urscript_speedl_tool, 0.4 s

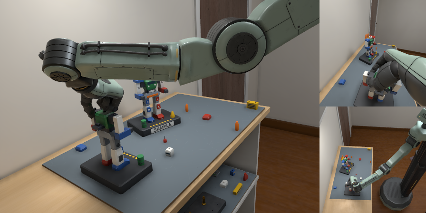R -203 270 699, -33 87 36, 69 -4 72, 6, tips 23 38 148, 22 72 150, 8 54 76, -14 52 67. Base. Camera 476, -3 36 93, 100 8 0

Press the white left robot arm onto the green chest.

speedl(in_tool([-0.004, 0.000, 0.006, -0.07, 0.01, -0.04]), a=5)
rq_move(255)
set_thumb([-0.007, 0.000, 0.000])
set_index([0.000, 0.000, 0.000])
set_middle([0.000, 0.000, 0.000])
set_ring([0.000, 0.000, 0.000])
set_base([0.000, 0.000, 0.000])
